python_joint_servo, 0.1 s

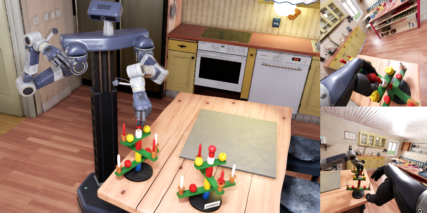R joints 89 76 -18 112 112 -91 33, 338 -304 473, 35 58 -74, 91 0 42, 46, tips 15 16 125, 23 77 126, 6 78 126, -10 40 66, -21 39 59. L joints -12 92 -57 37 42 -80 38, 678 -80 290, 1 -2 -100, -99 10 -2, 16, tips 14 -32 123, 23 -62 124, 6 -64 124, -10 -43 56, -22 -41 51. Torso joints 692. Base. Camera 1888 -604 1063, -79 41 -46, 44 90 4
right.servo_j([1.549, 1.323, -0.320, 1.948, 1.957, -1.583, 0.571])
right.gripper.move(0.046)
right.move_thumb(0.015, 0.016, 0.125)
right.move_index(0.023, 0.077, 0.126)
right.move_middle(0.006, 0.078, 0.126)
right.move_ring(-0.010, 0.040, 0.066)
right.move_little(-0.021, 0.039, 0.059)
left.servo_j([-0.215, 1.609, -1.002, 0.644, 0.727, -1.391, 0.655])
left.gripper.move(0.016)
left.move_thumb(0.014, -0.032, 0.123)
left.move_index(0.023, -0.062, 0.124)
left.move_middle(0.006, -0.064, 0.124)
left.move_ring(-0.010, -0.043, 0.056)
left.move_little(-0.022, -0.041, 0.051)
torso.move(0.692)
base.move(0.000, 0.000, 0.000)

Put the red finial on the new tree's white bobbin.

right.move_middle(0.006, 0.077, 0.126)
right.move_ring(-0.010, 0.041, 0.065)
right.move_little(-0.021, 0.040, 0.059)
left.servo_j([-0.221, 1.607, -1.018, 0.653, 0.710, -1.392, 0.663])
left.gripper.move(0.002)
left.move_thumb(0.015, -0.044, 0.120)
left.move_index(0.022, -0.057, 0.122)
left.move_middle(0.006, -0.057, 0.122)
left.move_ring(-0.010, -0.043, 0.055)
left.move_little(-0.021, -0.041, 0.052)
